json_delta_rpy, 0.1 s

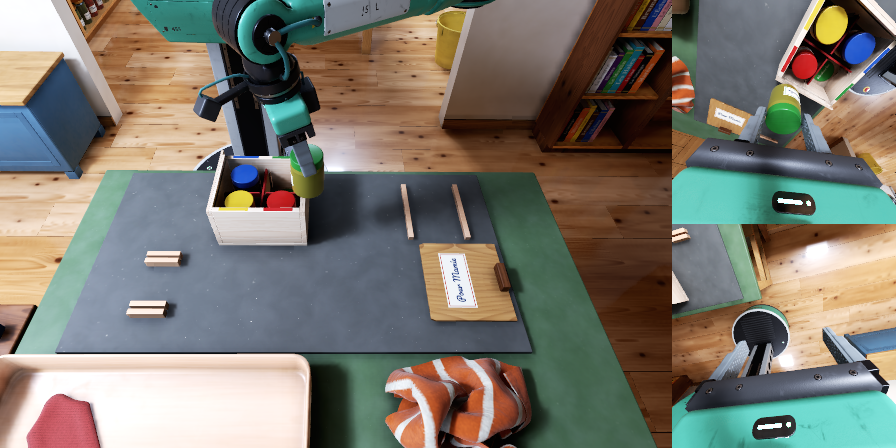R 405 -305 360, 0 0 -100, 0 -100 0, 110. L 596 254 216, -7 20 -98, -94 -35 -1, 53. Camera 1045 309 624, -61 0 -79, -2 100 1

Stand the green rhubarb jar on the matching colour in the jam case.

{"left": {"position": {"x": -19.0, "y": -12.7, "z": -2.5}, "rotation": {"roll": 0.1, "pitch": 0.1, "yaw": 7.1}, "grip": 0.39}}
